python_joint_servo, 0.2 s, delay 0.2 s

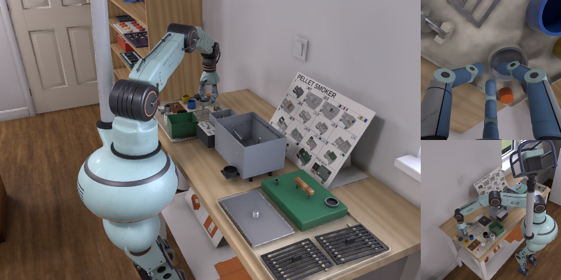R joints -45 65 51 -3 60 -55, 475 488 30, 0 1 -100, -20 98 1, 23, tips 0 -20 147, 17 10 147, -17 10 147. Torso joints 321. Base. Camera -236 -1088 786, 36 79 -50, 91 -41 -1
arm.servo_j([-0.789, 1.134, 0.891, -0.048, 1.056, -0.959])
arm.gripper.move(0.023)
arm.move_thumb(0.000, -0.020, 0.147)
arm.move_index(0.017, 0.010, 0.147)
arm.move_middle(-0.017, 0.010, 0.147)
torso.move(0.321)
base.move(0.000, 0.000, 0.000)

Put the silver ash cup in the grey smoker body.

arm.servo_j([-0.789, 1.141, 0.893, -0.049, 1.045, -0.958])
arm.gripper.move(0.018)
arm.move_thumb(0.000, -0.015, 0.147)
arm.move_index(0.013, 0.007, 0.147)
arm.move_middle(-0.012, 0.008, 0.147)
